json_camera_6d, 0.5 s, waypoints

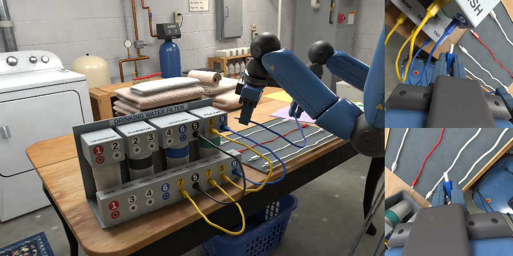R 362 -53 1072, -17 81 56, 98 22 -2, 14. L 157 -29 901, -11 77 62, 39 -54 75, 14. Base. Camera 485, -5 -94 -33
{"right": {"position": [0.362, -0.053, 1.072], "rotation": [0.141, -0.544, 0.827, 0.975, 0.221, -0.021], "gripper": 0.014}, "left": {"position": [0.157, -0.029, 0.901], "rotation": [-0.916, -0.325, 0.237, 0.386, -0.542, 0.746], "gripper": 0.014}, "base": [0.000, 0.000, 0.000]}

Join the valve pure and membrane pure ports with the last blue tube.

{"right": {"position": [0.362, -0.053, 1.072], "rotation": [0.142, -0.544, 0.827, 0.975, 0.221, -0.021], "gripper": 0.000}, "left": {"position": [0.157, -0.028, 0.902], "rotation": [-0.916, -0.325, 0.237, 0.385, -0.543, 0.746], "gripper": 0.000}, "base": [0.008, 0.064, 0.035]}
